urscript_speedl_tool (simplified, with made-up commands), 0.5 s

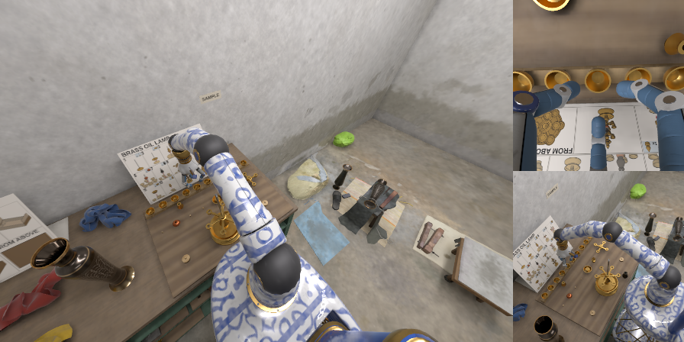R -330 722 577, 0 100 0, -100 0 -9, 48, tips 0 -32 147, 28 16 147, -28 16 146. Base. Camera 826, 0 75 66, 100 0 0

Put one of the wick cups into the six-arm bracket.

speedl(in_tool([0.002, -0.001, 0.088, 0.00, 0.00, 0.00]), a=5)
rq_move(169)
set_thumb([0.000, 0.000, 0.000])
set_index([0.000, 0.000, 0.000])
set_middle([0.000, 0.000, 0.000])
set_base([0.000, 0.000, 0.000])
